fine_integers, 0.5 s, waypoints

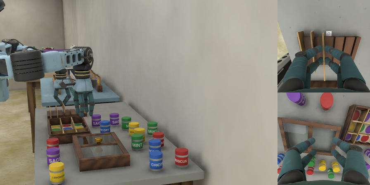R 381 -290 161, 0 0 -100, 0 100 0, 41, tips 19 -29 131, 19 29 131, -19 29 131, -19 -29 131. L 422 321 71, 0 0 -100, 99 -15 0, 0, tips 19 7 130, 19 -8 131, -19 -7 131, -19 8 131. Base. Camera 25 -1636 502, 39 90 -19, 91 -40 -1
38081,-28989,16068,-9,31401,17,4148,1857,-2890,13110,1857,2878,13114,-1857,2878,13114,-1857,-2878,13114,42171,32120,7056,23841,20456,14,0,1861,678,13048,1857,-833,13071,-1857,-681,13120,-1857,832,13063,0,0,0

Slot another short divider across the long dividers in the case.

38059,-29022,16065,-9,31397,21,4158,1857,-2913,13113,1857,2879,13141,-1857,2880,13141,-1857,-2880,13141,41504,23932,11282,27054,15978,235,0,1866,-791,12330,1857,1436,11803,-1857,1811,11669,-1857,-1424,11802,2,-3,0
